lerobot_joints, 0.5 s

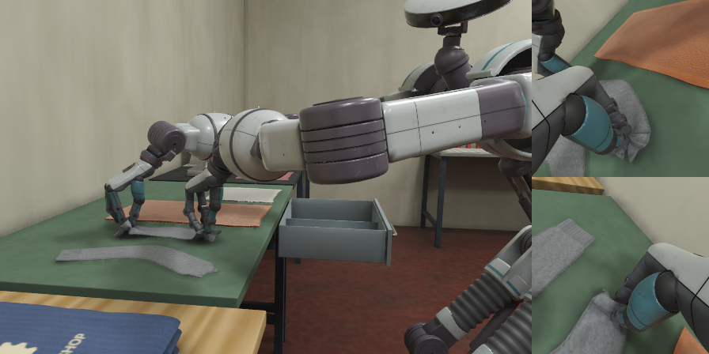R joints 107 33 -77 74 59 -57 29, 964 -140 839, 0 0 -100, 96 26 0, 0, tips 21 46 154, 29 64 155, 5 60 154. L joints 114 31 -93 104 56 -53 43, 749 -79 842, 3 -3 -100, -76 65 -4, 0, tips 20 -46 154, 30 -57 153, 6 -62 154. Torso joints 364. Base. Camera 656 1049 1149, -6 -99 -16, -100 6 1
{"right_j1.pos": 106.9, "right_j2.pos": 33.0, "right_j3.pos": -77.1, "right_j4.pos": 73.8, "right_j5.pos": 59.4, "right_j6.pos": -57.2, "right_j7.pos": 28.8, "right_grip.pos": 0, "right_thumb_x.pos": 21.4, "right_thumb_y.pos": 45.7, "right_thumb_z.pos": 153.9, "right_index_x.pos": 29.1, "right_index_y.pos": 63.7, "right_index_z.pos": 155.2, "right_middle_x.pos": 5.4, "right_middle_y.pos": 59.6, "right_middle_z.pos": 153.7, "left_j1.pos": 114.0, "left_j2.pos": 31.2, "left_j3.pos": -92.8, "left_j4.pos": 104.2, "left_j5.pos": 56.0, "left_j6.pos": -53.3, "left_j7.pos": 42.8, "left_grip.pos": 0, "left_thumb_x.pos": 19.9, "left_thumb_y.pos": -46.0, "left_thumb_z.pos": 154.0, "left_index_x.pos": 30.2, "left_index_y.pos": -57.5, "left_index_z.pos": 153.2, "left_middle_x.pos": 5.9, "left_middle_y.pos": -61.6, "left_middle_z.pos": 154.4, "t1.pos": 364.1, "forward.pos": 0.0, "left.pos": 0.0, "turn_left.pos": 0.0}

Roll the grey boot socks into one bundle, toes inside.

{"right_j1.pos": 109.1, "right_j2.pos": 33.3, "right_j3.pos": -77.0, "right_j4.pos": 74.6, "right_j5.pos": 60.9, "right_j6.pos": -59.2, "right_j7.pos": 28.8, "right_grip.pos": 0, "right_thumb_x.pos": 25.5, "right_thumb_y.pos": 81.1, "right_thumb_z.pos": 138.1, "right_index_x.pos": 28.5, "right_index_y.pos": 38.1, "right_index_z.pos": 143.4, "right_middle_x.pos": 6.7, "right_middle_y.pos": 49.9, "right_middle_z.pos": 147.7, "left_j1.pos": 116.2, "left_j2.pos": 31.4, "left_j3.pos": -91.9, "left_j4.pos": 104.8, "left_j5.pos": 58.9, "left_j6.pos": -54.8, "left_j7.pos": 42.2, "left_grip.pos": 0, "left_thumb_x.pos": 25.9, "left_thumb_y.pos": -82.2, "left_thumb_z.pos": 138.2, "left_index_x.pos": 28.5, "left_index_y.pos": -39.4, "left_index_z.pos": 144.2, "left_middle_x.pos": 6.9, "left_middle_y.pos": -50.6, "left_middle_z.pos": 148.6, "t1.pos": 365.2, "forward.pos": -0.1, "left.pos": -0.2, "turn_left.pos": 0.0}
